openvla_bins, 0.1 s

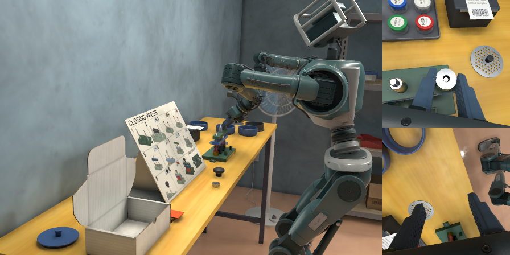R 332 -145 2131, -9 99 10, 88 13 -47, 60. L 155 -9 1919, -56 60 57, 61 -16 77, 27. Base. Camera 544, 3 -97 -22

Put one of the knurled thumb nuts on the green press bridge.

128 128 128 128 128 128 138 128 128 128 128 128 128 1 128 128 128
